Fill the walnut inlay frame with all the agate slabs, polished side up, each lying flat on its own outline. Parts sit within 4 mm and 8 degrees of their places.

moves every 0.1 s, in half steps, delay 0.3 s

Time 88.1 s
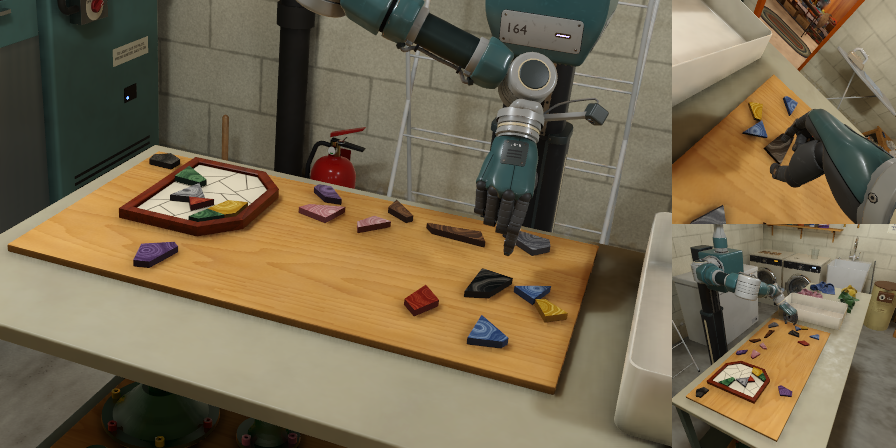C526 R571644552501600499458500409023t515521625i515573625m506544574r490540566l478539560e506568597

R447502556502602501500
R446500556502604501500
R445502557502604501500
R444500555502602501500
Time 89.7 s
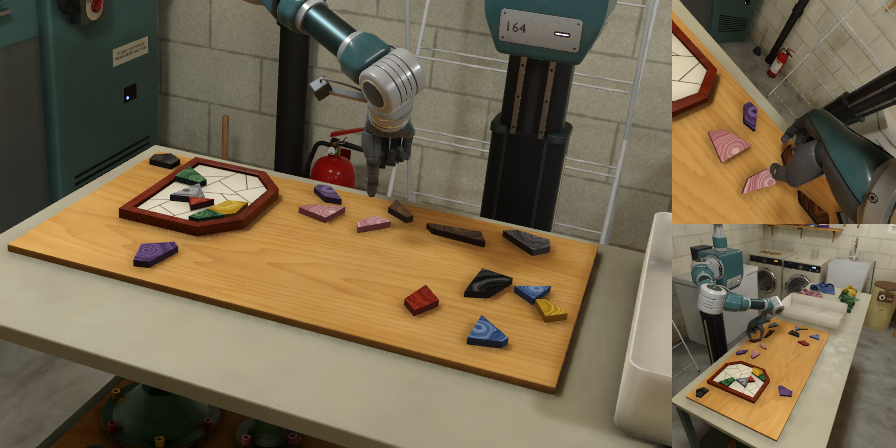C526 R525645598500600500527500596023t515521625i515573625m506544574r490540566l478539560e477571634

R464504539500572500500
R471506530500558500500
R480512523500542500500
R487518519500530500500
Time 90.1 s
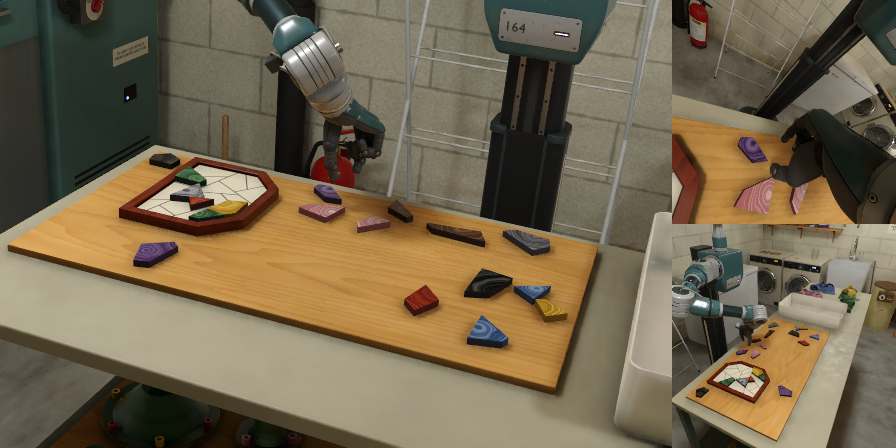C526 R515645607500600500579500561023t515521625i515573625m506544574r490540566l478539560e471571660

R494522513500518500500
R497520508500510500500
R499514502e497474491
R502508501e497468484
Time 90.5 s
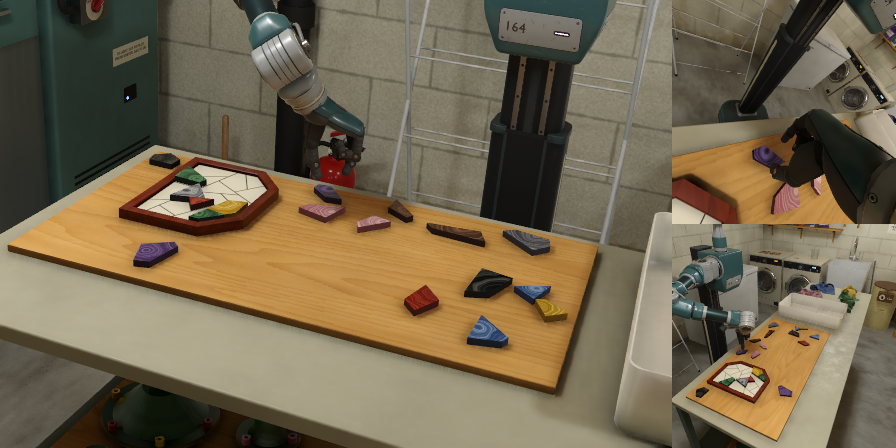C526 R511649611500600501592500540023t515521625i515573625m506544574r490540566l478539560e471572670

Re499484491
hold
hold
hold
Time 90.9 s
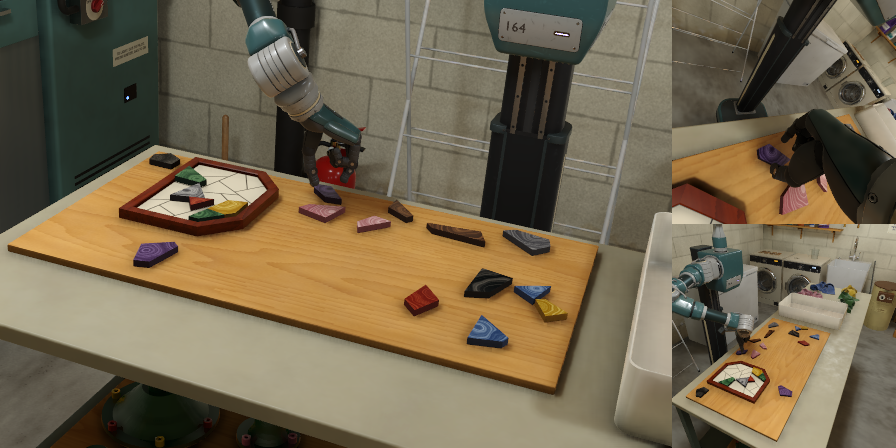C526 R511651611500600501592500539023t515521625i515573625m506544574r490540566l478539560e471568668

R500506500
R498512499498500499500
R498518499
R500520500t501504500i500498500
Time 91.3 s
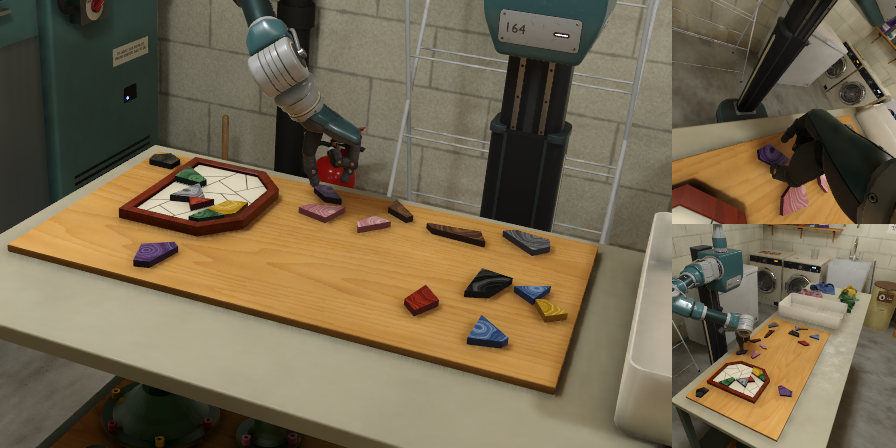C526 R511652611500600500592500539023t515521625i515573625m506544574r490540566l478539560e470568668

R502516501
R502510501t500506499i500496499m500500498r500501498l501500498
R502506501t500501500i499500500m500500501r500501500l501500500
Rt500504499i500496500m500500499r500500499l500500499
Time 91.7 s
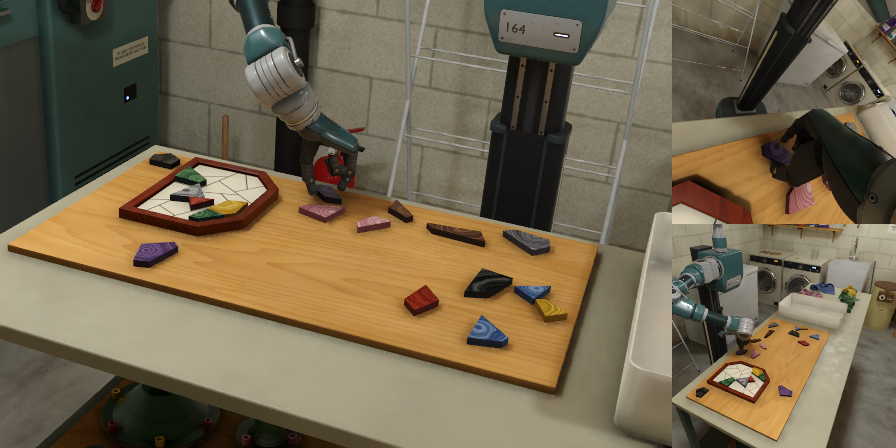C526 R510655611501600500592499539020t515523625i515572625m506544574r490540566l478539560e471570667

Rt500499500i500500501m500500501r500500501l500500501
R504498501t500502500i500498500
Rt500504499i500497499m500500498r500500498l500500499
Ri500496499m500500497r500500497l500500497
Rm500500497
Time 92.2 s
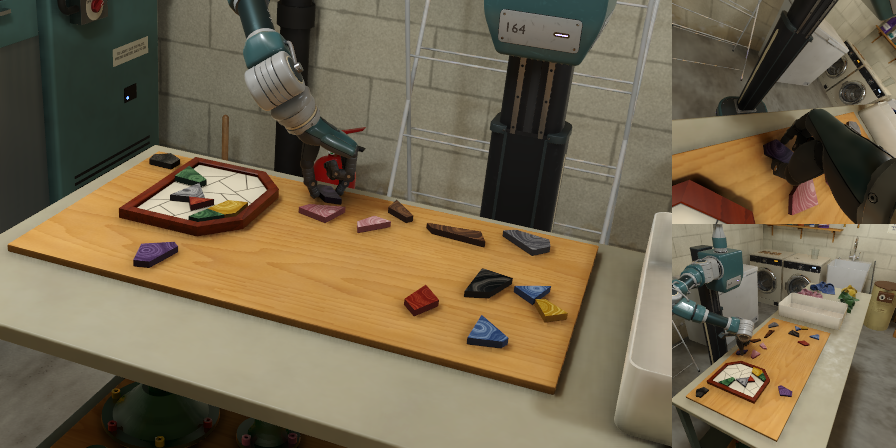C526 R510656611501600500592499539016t515526624i515569625m506544574r490540566l479539559e471570667

Rm500500497r500500497l501500497
Rt500502500m500500497r500501498l501501498
hold
Rr500501499l500501499
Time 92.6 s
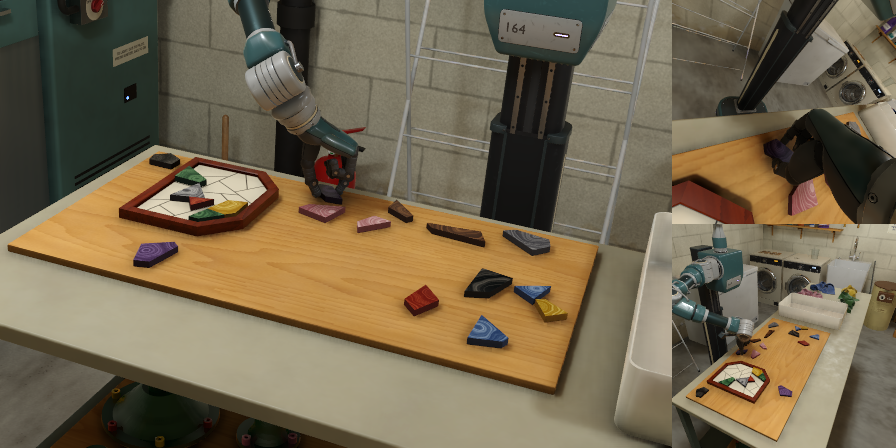C526 R510656611501600500592500539012t515528623i515568625m507544570r490540562l479539556e471570667

Rt500503500
R502498501
R502494501i500497500
R502486501t500504499
R504474501i501496499
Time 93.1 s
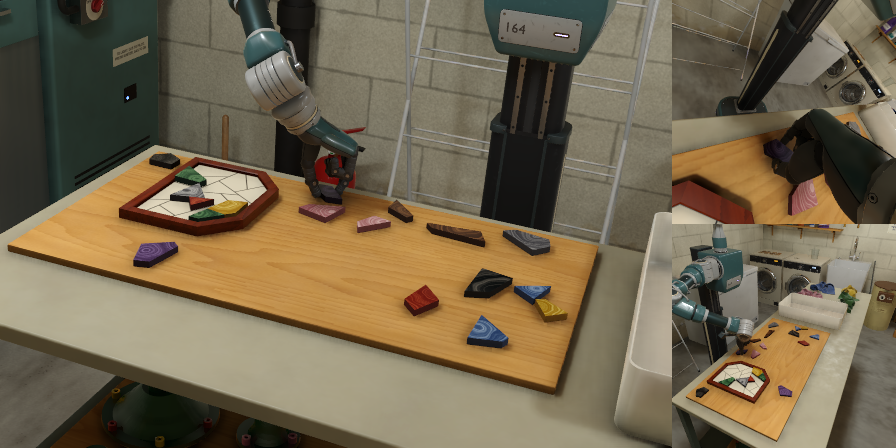C526 R510656611501600500592500539013t515528624i515568625m507544568r490541561l479540555e471570667

R504464501500498500500i501495499
R500458500500492500500
R496460499500484500500
R491470495500468500500
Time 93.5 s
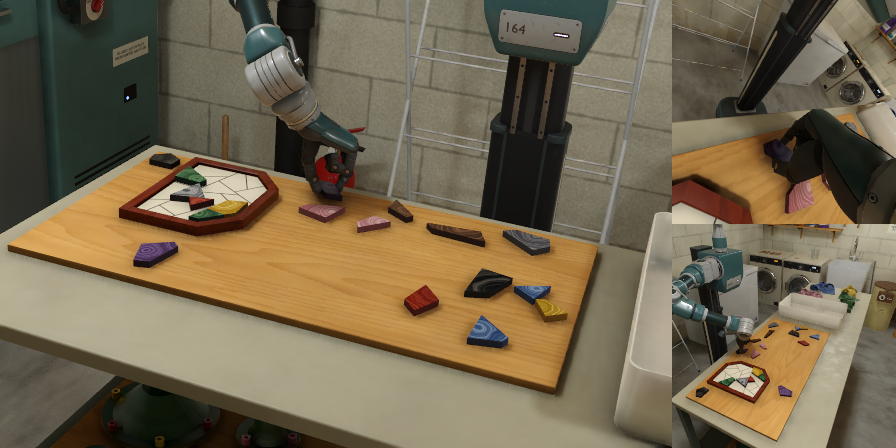C526 R510653611501600500592500539012t515529624i515568625m507544568r490541561l479540555e471569668

R484480490500452500500e501484458
R476490490502434501500
R470496488502418501500
R467500485500408500500
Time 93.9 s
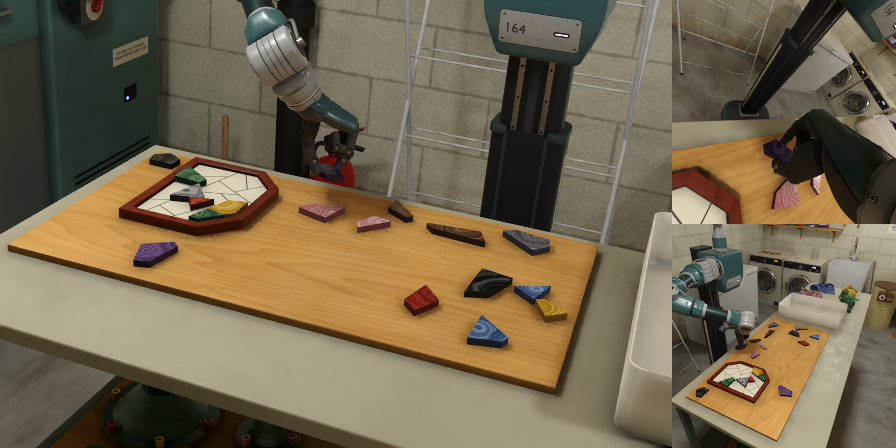C526 R508645610501600499584500554012t515529624i515567625m507544568r490541561l479540555e471566664

R465500484500402500500
R467498487499400502500e510488451
R467498487501398503500e508484465
R465498486501398503500e505486479
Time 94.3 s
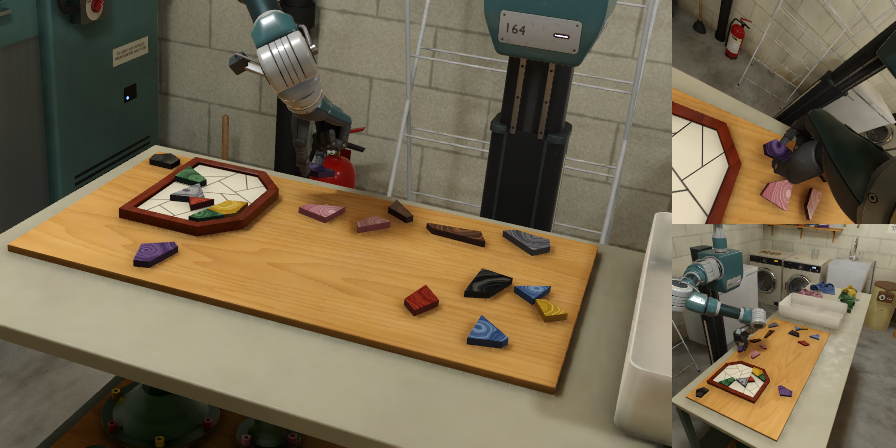C526 R501645607502600500538500592012t515529624i515567625m507544568r490541561l479540555e472565651

R463500483499398502500e502490494
R465500484500398500500e500486506
R465500486500398500500
R465498486499398502500
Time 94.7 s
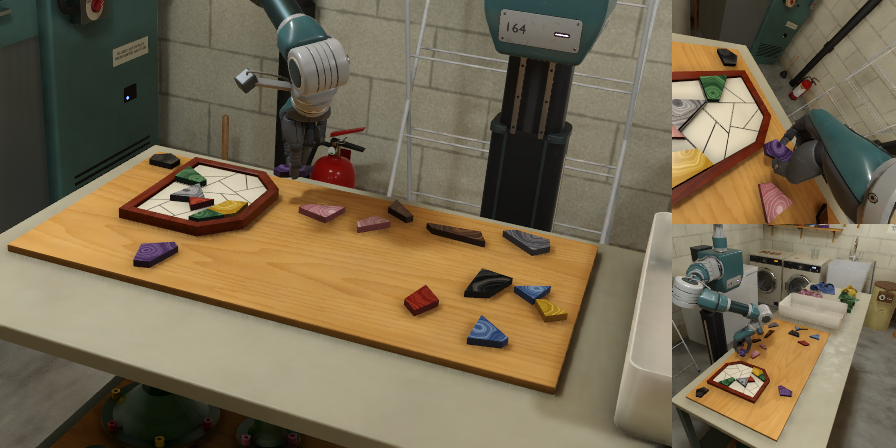C526 R493645604501600501466500594012t515529624i515567625m507544568r490541561l479540555e473562646

R467498487499400502500e489510566
R467500485498400499500e488530593
R467500485498400499500e489538614
R468500487497406501500e498532613
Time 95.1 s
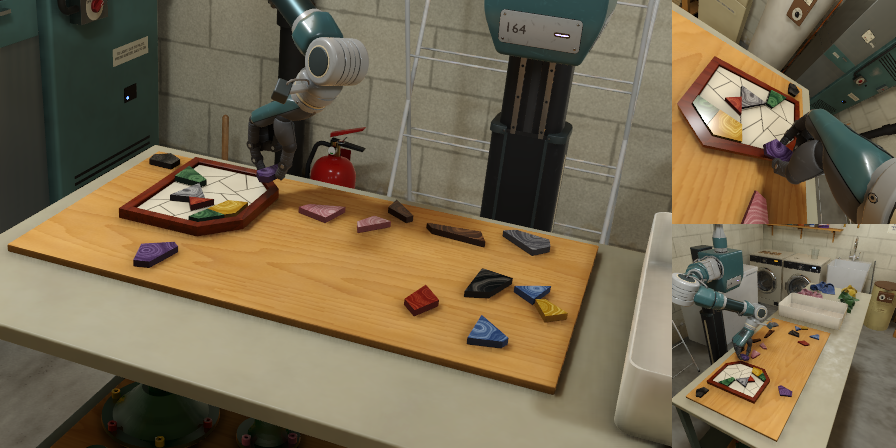C526 R485645601500600501411500546012t515529624i515567625m507544568r490541561l479540555e472561654

R472502489497416501500
R478508490497432501500
R484510492497448501500
R491512497498468499500
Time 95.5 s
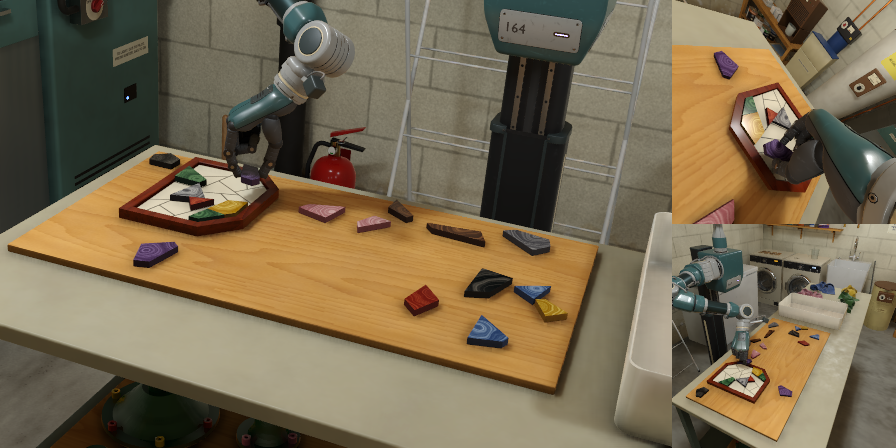C526 R478645598500600501402500478012t515529624i515567625m507544568r490541561l479540555e471567675

R496512499498484499500
R502508501498494499500
R504504501500498500500
hold
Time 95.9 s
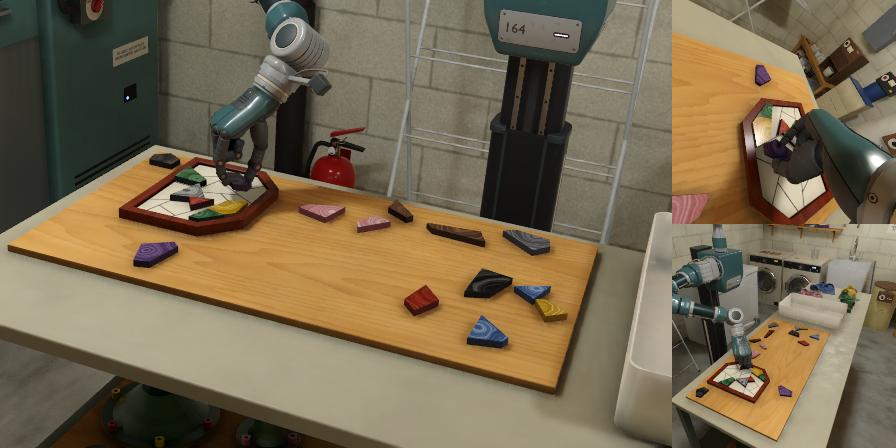C526 R474647596499600501415500448012t515529624i515567625m507544568r490541561l479540555e472568683

R502500501
hold
hold
R506502500
R508508501499502502500
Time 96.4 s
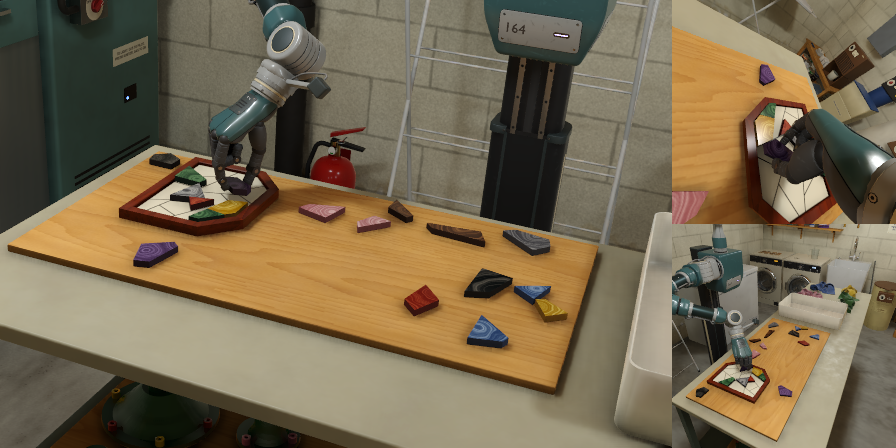C526 R474649596499600501416500446012t515529624i515567625m507544568r490541561l479540555e472568683

R508512501t501505499i500496499
R504512499
R503512499
R503512499
R503510499502500501500
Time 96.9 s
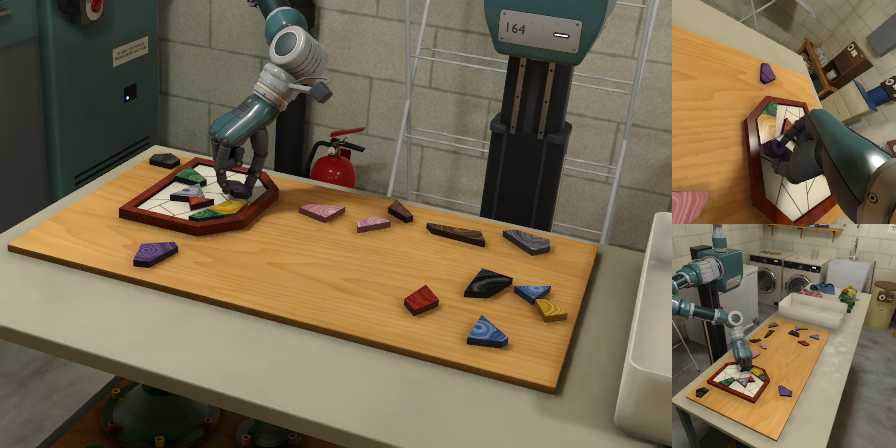C526 R475651596499600501415499447012t515529624i515567625m507544568r490541561l479540555e472569681

R503506499t500503500i500497500
Rt500501500i500499500
Rt500499500i500501500
Rt500499500i500501500
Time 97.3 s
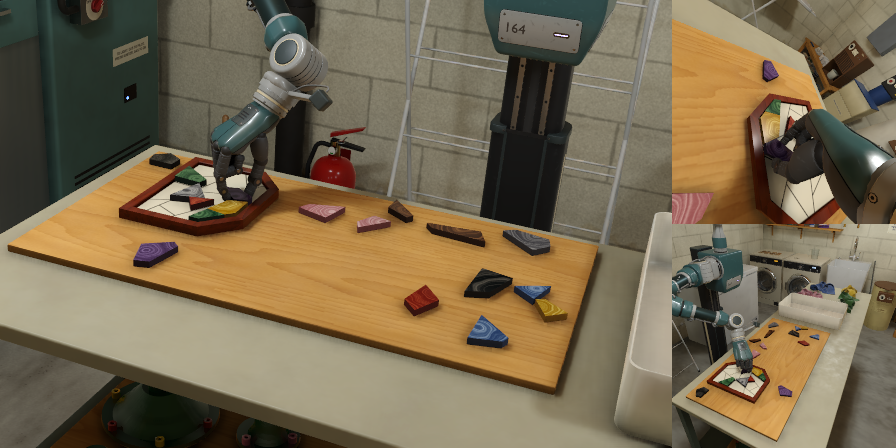C526 R475653595499600501415500447012t515529624i515567625m507544568r490541561l479540555e471569679

Rt500498500i500502500
Rt500498500i500502500
hold
Rt500497500m500500502r500500502l500500502
Rt500497500m500500504r500499503l500499503
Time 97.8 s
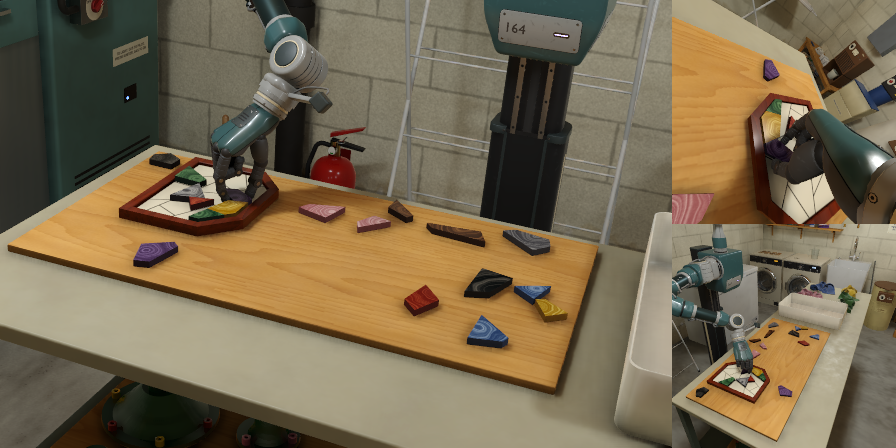C526 R475653595499600501415500447016t515526624i515571625m507544568r490541561l479540555e471569679

Rm500500505r500498503l500498503
Rm500499503r500499503l500499503
Rm500500502
Rm500500502
Rr500500501
R504494501
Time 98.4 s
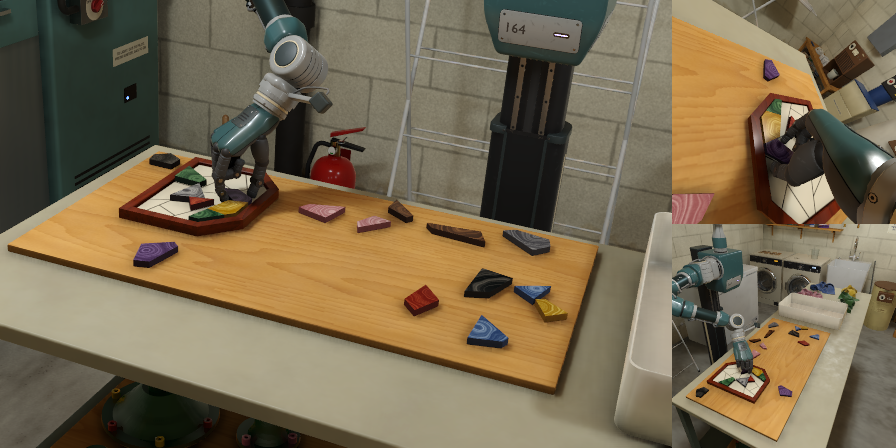C526 R475653595499600501415500447019t515523624i515571625m507543573r490540565l478539559e471569679

R504490501
R506480502500498500500
R515474499500492500500t500497500i500502500
R550472496498474499500t500492500i500507500
R586478495498454499500
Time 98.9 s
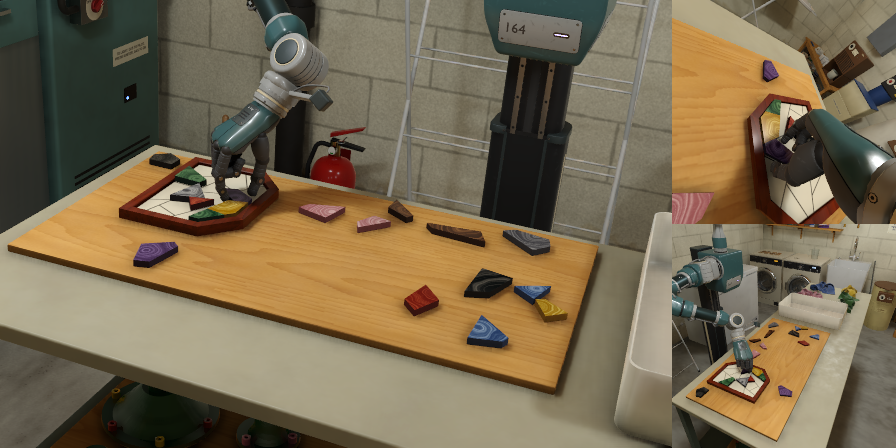C526 R475652595499600502415500447019t515523624i515571625m507543574r491540566l478539559e472569680

R610490493500440500500
R615504490501434498500
R604516491499440497500
R584518494499452497500e500512487
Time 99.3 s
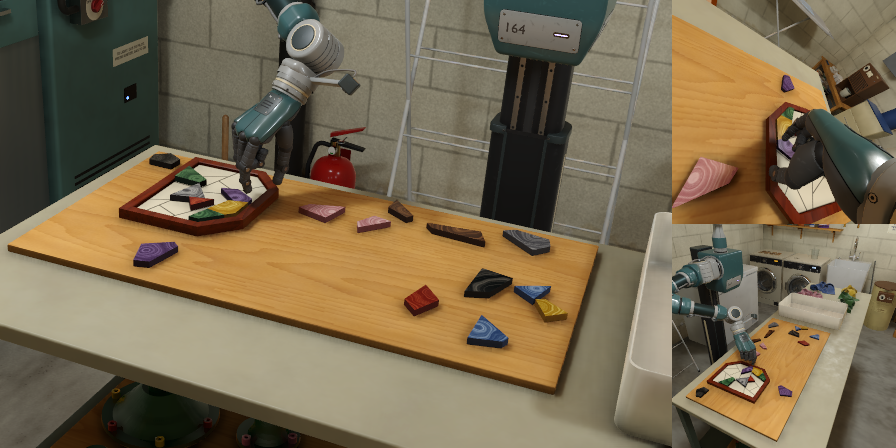C526 R490647594499600501435499424029t515516624i515578625m507543574r491540566l478539559e472569682

R551516498499472497500e500512494
R521508501
R504504501
R500500500500500500500
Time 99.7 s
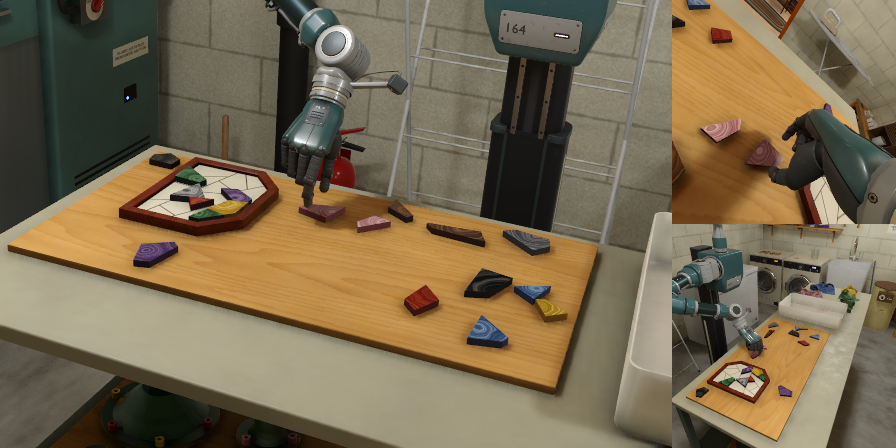C526 R507651592500600500465500406030t515516624i515578625m507543574r491540566l478539559e471571679

R502500501
hold
hold
R502504501
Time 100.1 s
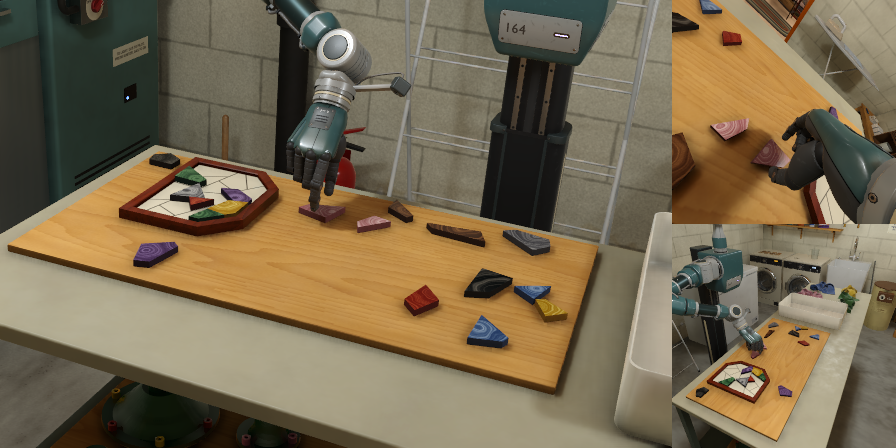C526 R507651592500600500465500406030t515516624i515578625m507543574r491540566l478539559e471571678

R502510501
R503518503
R503520503t500504500i500497500
R502518501t500505500i500496500m500500499
R502512501t500506500i500495500m500500497r500501498l501500498
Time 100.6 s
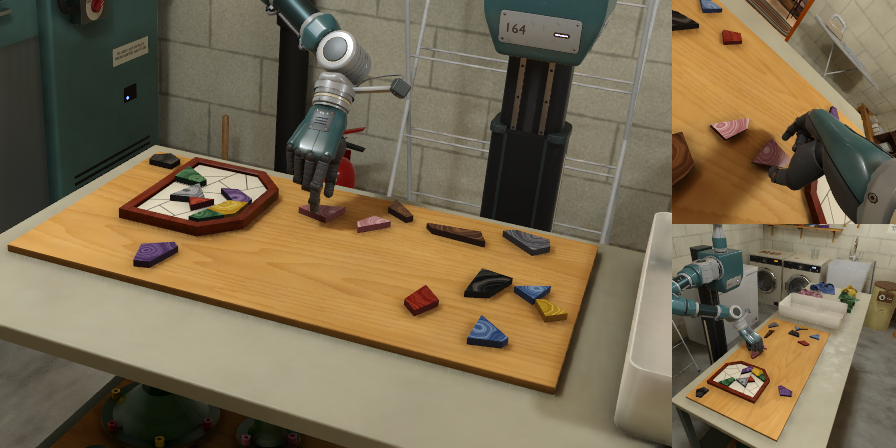C526 R507653592500600500465500406030t515516624i515578625m507543574r491540566l478539559e471571678

Rt500501500i500499500m499500500r499500500l501500500
hold
hold
Rt500504500i500495500r500500501l500500501
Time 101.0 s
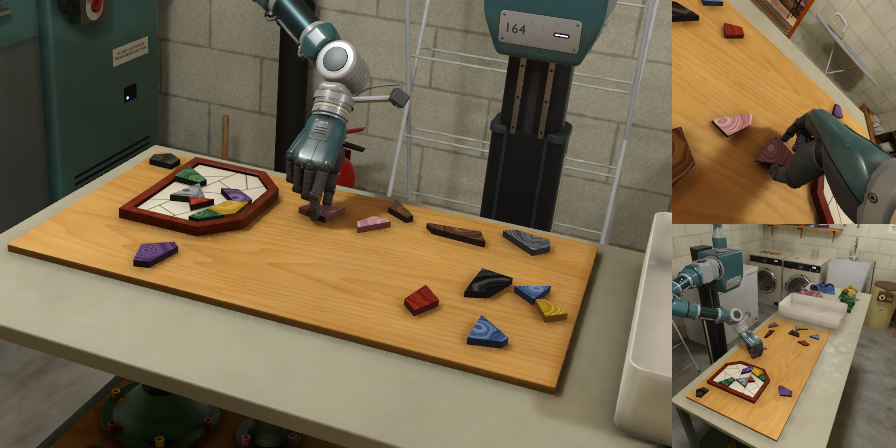C526 R507656592500600500465500406023t515520624i515574625m507543573r490540565l479539558e471572677

hold
Ri500495500
Rt500501500i500498500
Rt500504499i500495499m501501498r500501498l500500498
Rm501500497r500500497
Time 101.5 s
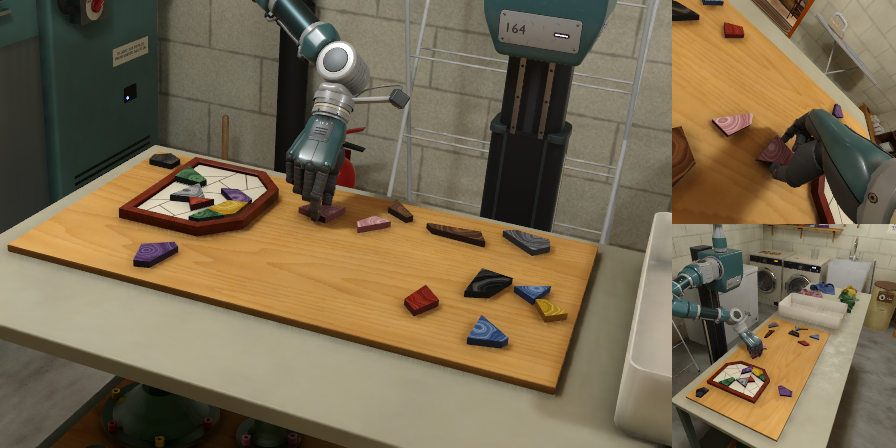C526 R507656593500600500465500406021t515522625i515572626m506543574r490540566l479539560e471572677

Rt500505499i500494499m500500497l501500497
Rm500500497r500500497
Ri501495499l501501498
Rm500501498r500501498
hold
R502496501
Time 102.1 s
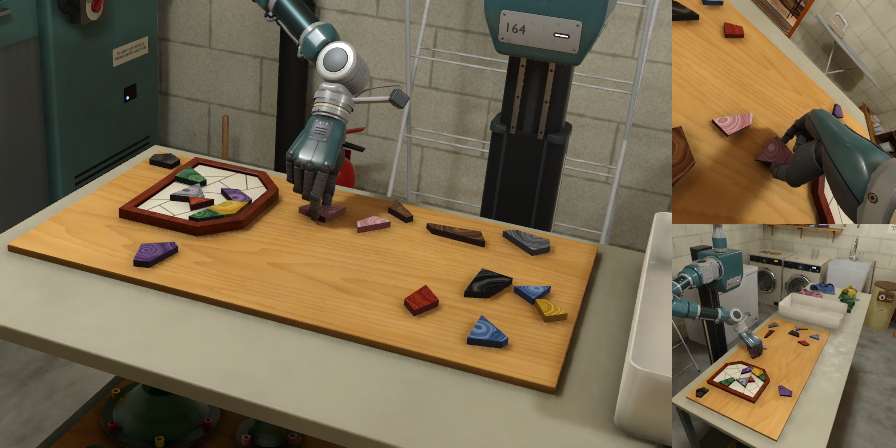C526 R507656593500600500465500406020t515522624i515571625m506544570r490540562l479539556e471572677

R502490501
R502480501500502500500
R502468501
R497460503500514500500
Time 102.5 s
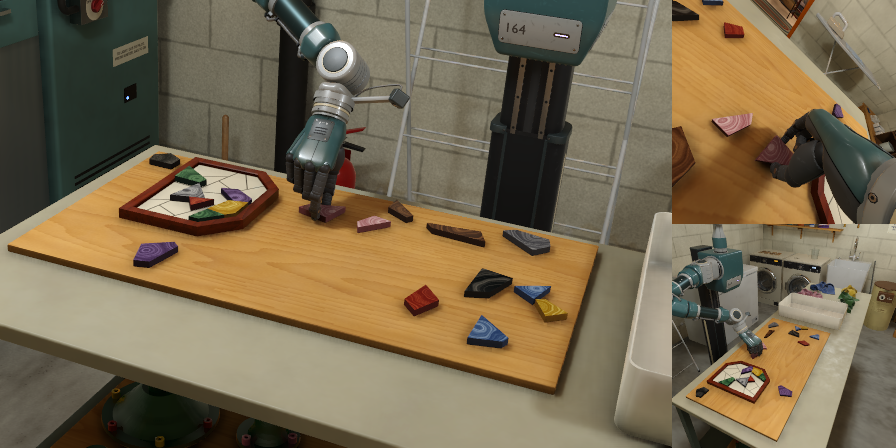C526 R507656593500600500465500406021t515522624i515571625m506544569r490541561l479540556e471572677

R487458508500534500500
R473464512500560500500
R459474516499584502500
R451486520499602502500e495498446
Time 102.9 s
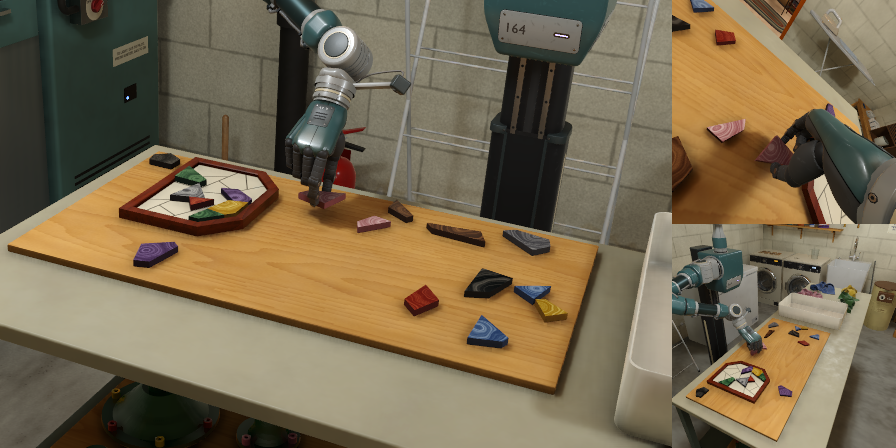C526 R506648593500600500454500411021t515522624i515571625m506544569r490541561l479540556e472571679

R448494523500608500500e498498438
R446500522502610501500e497498440
R446502524502610501500
R448504523501608503500
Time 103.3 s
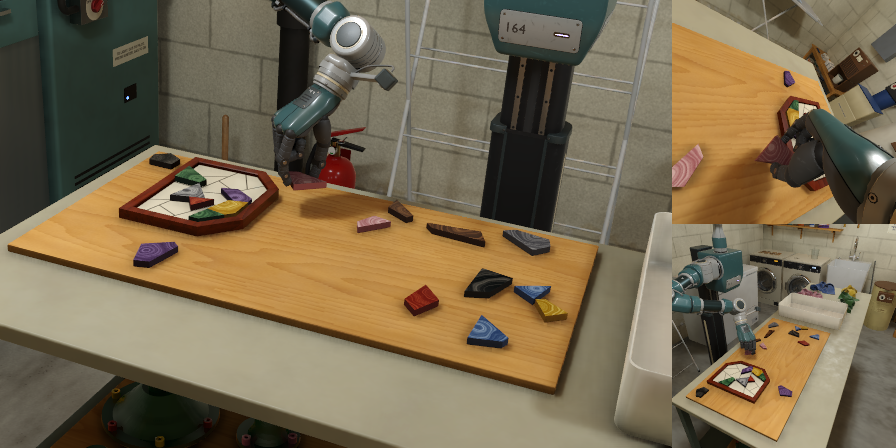C526 R496645597501600499408500460021t515522624i515571625m506544569r490541561l479540556e471570670

R450510523501604503500
R460512518502588501500
R472512514502562501500
R485510508500534500500
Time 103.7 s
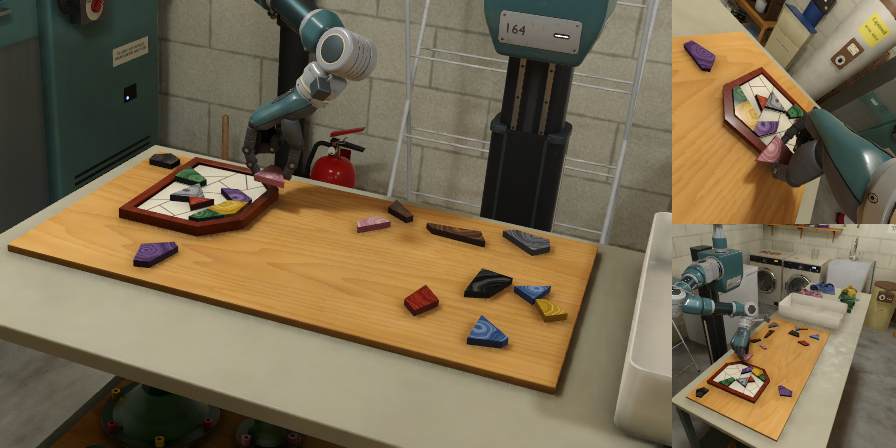C526 R484646602500600500407500537021t515522624i515571625m506544569r490541561l479540556e471572661

R496506505499514502500
R501502503
hold
hold
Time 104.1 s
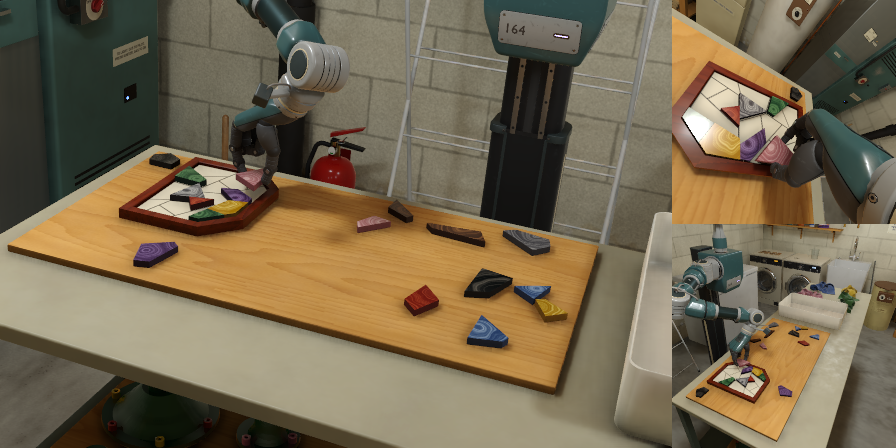C526 R480648604500600500423500563021t515522624i515571625m506544569r490541561l479540556e471573659

R502504501
R502506501499500497500
R503506499
R502506501t501506499m500500499r500501499l500500499
R504508501
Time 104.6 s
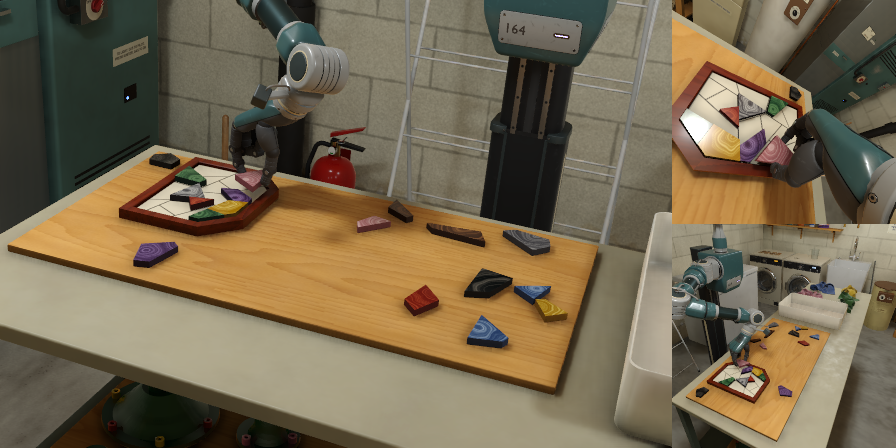C526 R480649604500600500422500563021t515522624i515571625m506544569r490541561l479540556e471574659

R504508501
R504506499
R504504499
hold
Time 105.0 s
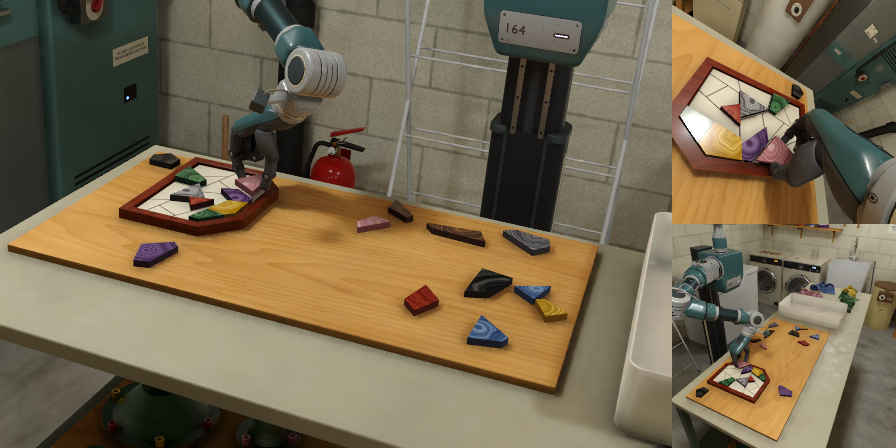C526 R480651604501600500423501563021t515522624i515571625m506544568r490542561l479540555e471574658

R502500501t500504500i500496500
R502500501t500501500i500499500
Rt500499500i500501500
Rt500499500
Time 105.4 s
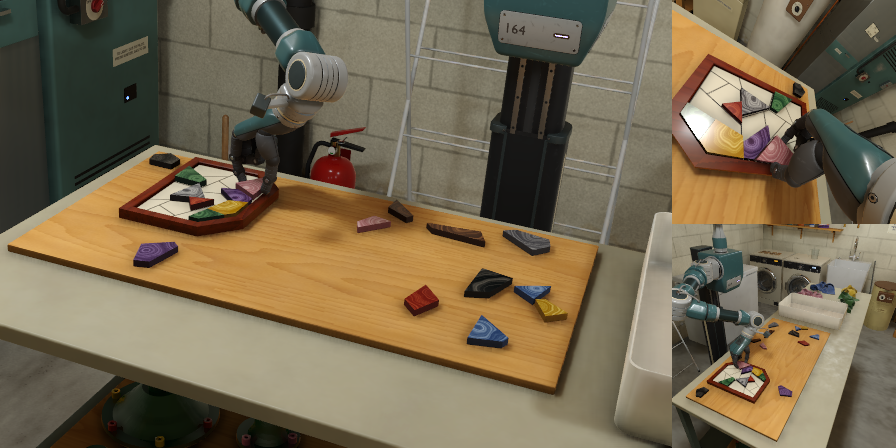C526 R480652603501600500423501563021t515522624i515571625m506544568r490542561l479540555e471575658

Rt500498500i500502500
Rt500497500i500503500m500500502r500500502l500500502
Rm500499504
Rm500499505l500500503
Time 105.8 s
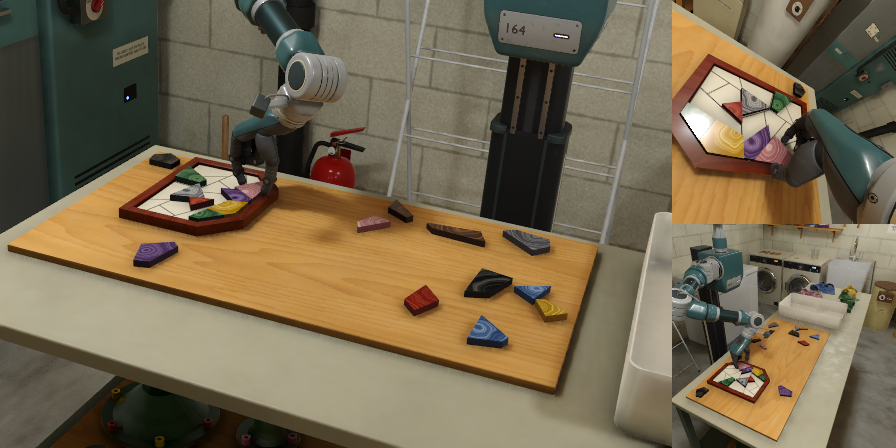C526 R480652603501600500423501563023t515521624i515573626m506544568r490542561l479540555e471575658

Rm500500504r500500502
Rl500500502
Rr500500502
Rm500500501
Rr500499501l500499501
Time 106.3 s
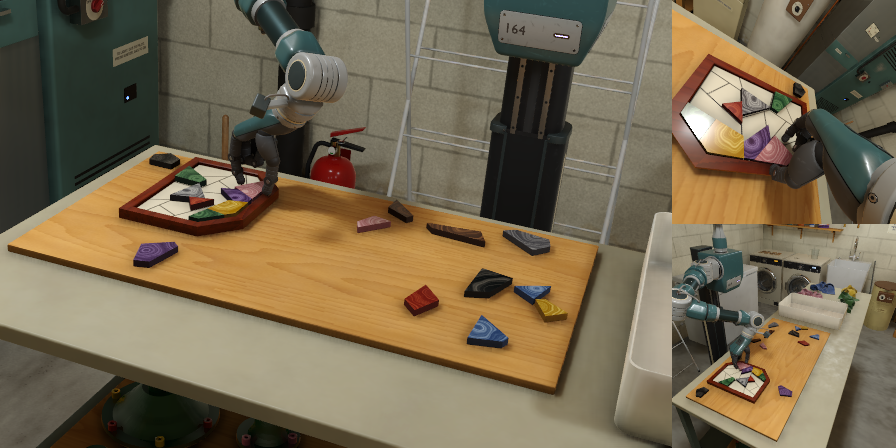C526 R480652603501600500423501563026t515519624i515575625m506544573r490542564l478540558e471575658

Rr500499501
R504496501l501499501
R504490501r500499501
R502484501
R504478499t500503500i500497500
R510474495500504500500t500505499i500494499
R521476488500510500500t502518496i502483496m500500498r500501498l500500498
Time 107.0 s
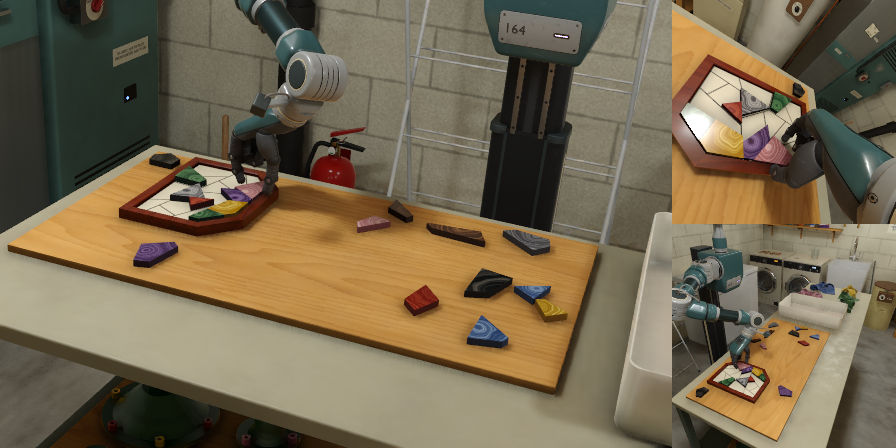C526 R480651603501600500423501563026t515519624i515575625m506544574r490540566l479539560e471574658

R538482475500520500500t500503500i500496500m499500500r499500500l500500499e505488455
R555488462500530500500t500497501i500504501m500500501l500501500e513480424
R576494443500542500500r500500501l500500501e522470396
R594498434500552500500
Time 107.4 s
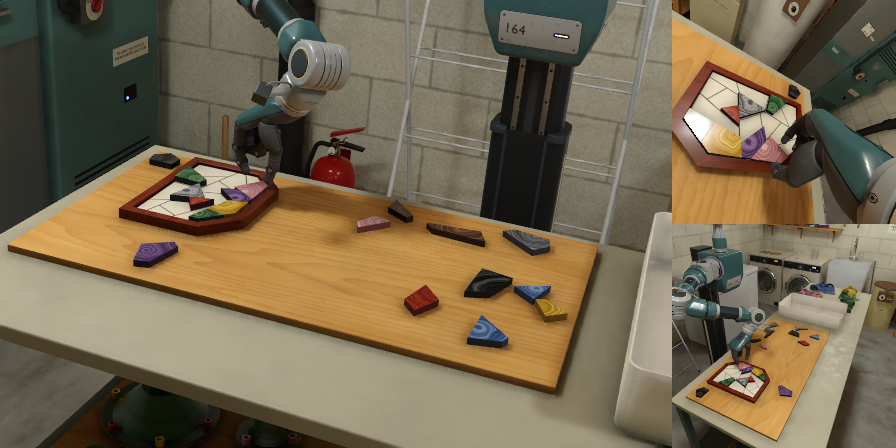C526 R483646602501600499426501567010t516529623i516564623m506544573r490540565l479539559e472573654

R603498425500560500500i499501500
R608498422500564500500
R611500421498564499500e562480392
R613500420498564499500
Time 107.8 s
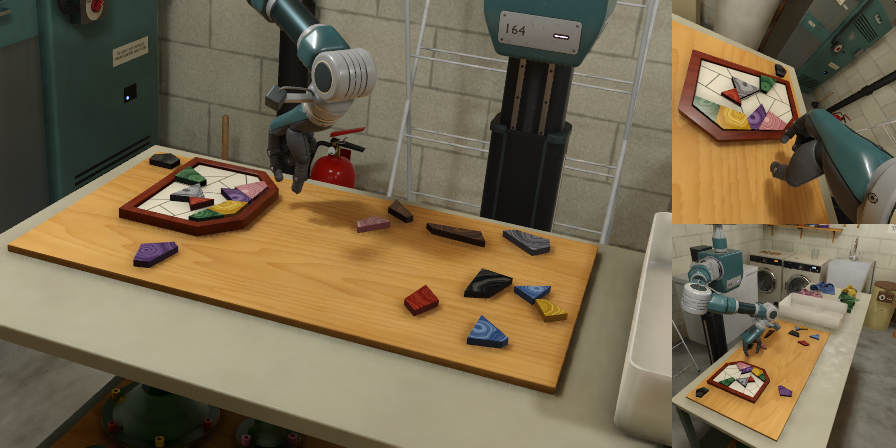C526 R500645589500600499451501587020t515522624i516572625m506544575r490540566l479539560e478571631

R612496417498566499500
R611502419499566497500
R610500419498564499500
R611500419498564499500
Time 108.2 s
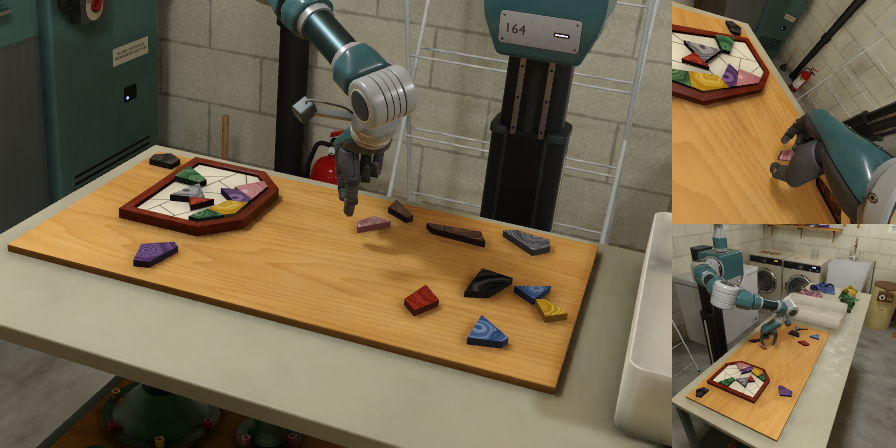C526 R523645572500600500497500600021t515522624i515572625m506544575r490540566l479539560e492570610

R613500420496564499500
R611502419496566499500
R610500419498566499500
R609502421498564499500
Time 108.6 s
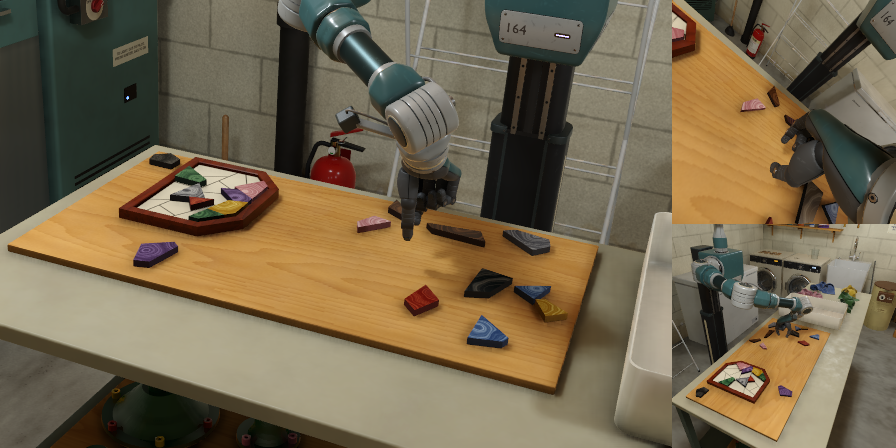C526 R546645554500600500543500590021t515522624i515572625m506544575r490540566l479539560e506576597

R603504425496558499500
R592506432496554499500
R573514446498544499500
R551520460497532501500
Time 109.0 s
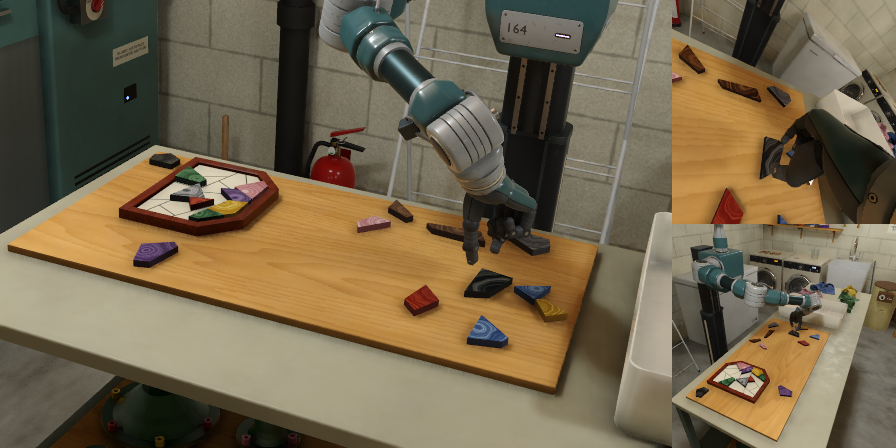C526 R569645537500600501579500561021t515522624i515572625m506544575r490540566l479539560e521579589

R532522475496520501500e529528495
R516520489496510501500e517530499
R505516497498504499500
R502510501
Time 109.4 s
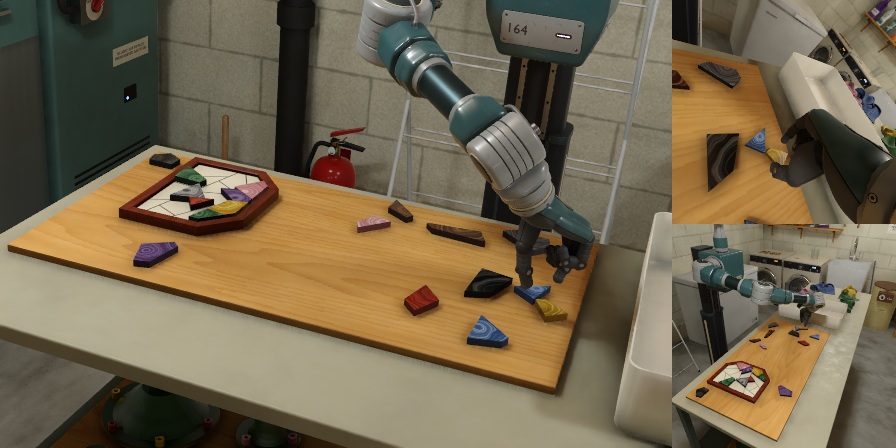C526 R584648526500600501593500536021t515522624i515572625m506544575r490540566l479539560e531583586

hold
hold
hold
hold
